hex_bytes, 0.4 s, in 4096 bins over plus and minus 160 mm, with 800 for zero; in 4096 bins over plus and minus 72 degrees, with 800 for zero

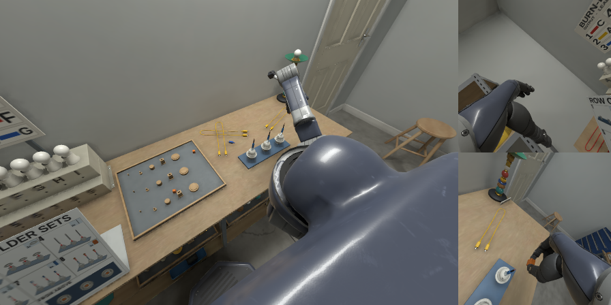R 304 467 681, 3 100 2, 81 -4 59, 1, tips 15 35 124, 16 58 125, 6 45 63, -10 43 56, -22 41 51. L -584 324 -123, -75 62 -24, 64 77 -2, 96, tips 15 12 123, 21 -106 124, 4 -106 125, -13 -107 122, -28 -104 102. Base. Head -43 49. Camera 718, 0 76 65, 100 0 0

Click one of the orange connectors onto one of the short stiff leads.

7FC7F4A207FC801809FFF8008008008008008008008008008008008008008008008028017FC800800800000800800800800800800800800800800800800800800800800800800800800
